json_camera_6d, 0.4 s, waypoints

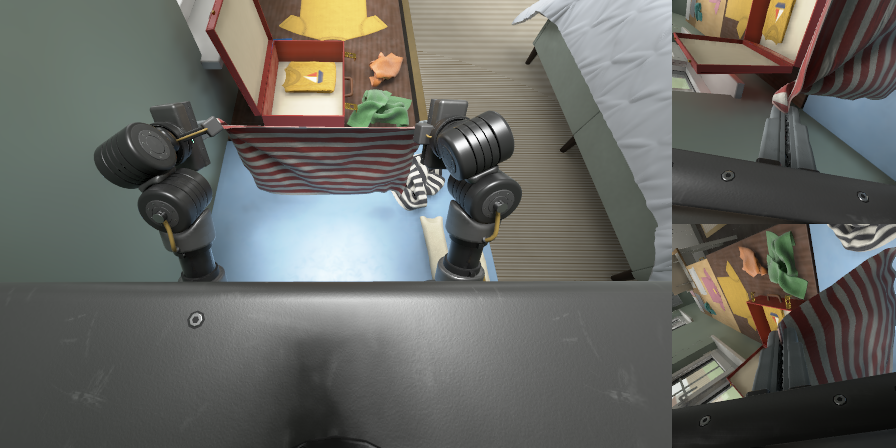R 182 -198 564, -3 -44 90, -4 90 44, 2. L -261 -200 565, 9 -51 86, 10 86 50, 2. Base. Head 0 66. Camera 1618, 0 -41 -91
{"right": {"position": [0.182, -0.198, 0.564], "rotation": [0.999, 0.019, 0.048, -0.038, 0.898, 0.439], "gripper": 0.002}, "left": {"position": [-0.261, -0.200, 0.565], "rotation": [0.991, -0.045, -0.127, 0.103, 0.862, 0.497], "gripper": 0.002}, "base": [0.000, 0.000, 0.000], "head": [-0.002, 1.153]}

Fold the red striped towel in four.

{"right": {"position": [0.182, -0.198, 0.564], "rotation": [0.999, 0.019, 0.047, -0.038, 0.897, 0.440], "gripper": 0.000}, "left": {"position": [-0.262, -0.200, 0.565], "rotation": [0.991, -0.047, -0.127, 0.104, 0.861, 0.497], "gripper": 0.000}, "base": [0.000, 0.000, 0.000], "head": [-0.002, 1.153]}
